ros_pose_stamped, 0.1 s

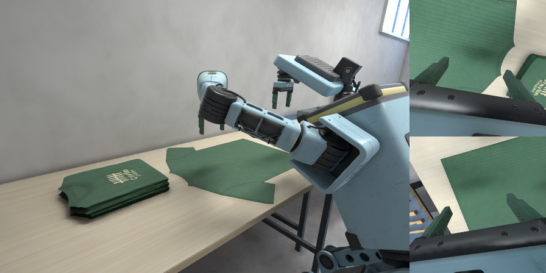R 484 -141 303, -1 0 -100, 0 100 0, 110. L 568 255 218, -1 0 -100, 0 100 0, 110. Base. Camera -183 917 484, 74 -61 -29, -63 -77 2
right_pose: {position: {x: 0.4843, y: -0.1410, z: 0.3029}, orientation: {x: 0.000, y: -1.000, z: 0.000, w: 0.003}}
right_gripper: {position: 0.1100}
left_pose: {position: {x: 0.5675, y: 0.2547, z: 0.2179}, orientation: {x: 0.001, y: -1.000, z: 0.001, w: 0.003}}
left_gripper: {position: 0.1100}
base: {forward: 0.0000, left: 0.0000, turn_left: 0.000}

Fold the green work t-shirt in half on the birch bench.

right_pose: {position: {x: 0.4786, y: -0.1409, z: 0.3056}, orientation: {x: 0.000, y: -1.000, z: 0.000, w: 0.000}}
left_pose: {position: {x: 0.5624, y: 0.2547, z: 0.2208}, orientation: {x: 0.001, y: -1.000, z: 0.000, w: 0.000}}
base: {forward: -0.0339, left: 0.0000, turn_left: 0.000}
